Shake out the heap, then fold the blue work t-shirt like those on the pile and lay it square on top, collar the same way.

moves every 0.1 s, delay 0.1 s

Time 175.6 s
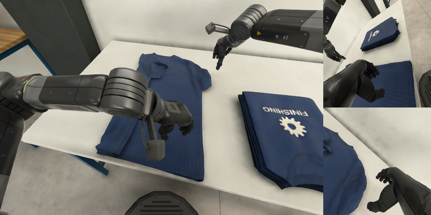C552 R564589387500600500515500599072t515503624i521590626m504590625r487591622l472593608e596525292 L512592294500600501406500467042t515482624i521425625m504425625r488424622l472422609e411557302 E500543

R495517508500507500500 L536518462500512500500
R495524507500506500500e491520510 L532522468500510500500
R495529505500505500500 L527526474500508499500
R497533503 L519529482500505499500
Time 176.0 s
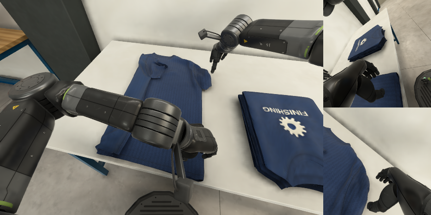C552 R562598391500600499524501597072t515503624i521590626m504590625r487591622l472593608e591530297 L525600281499600501402499481042t515482624i521425625m504425625r488424622l472422609e428561307 E500543

R497531502501502499500 L512528488
R498525501 L506522494
R498517500 L503515497
R499508500 L501508499
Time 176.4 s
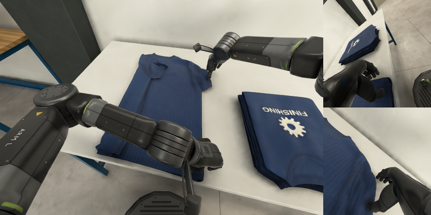C552 R562609392500600500526500596072t515503624i521590626m504590625r487591622l472593608e589537299 L530610277500600500401500484042t515482624i521425625m504425625r488424622l472422609e435569306 E500543

R499502499
hold
hold
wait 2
R499499499 L499500499
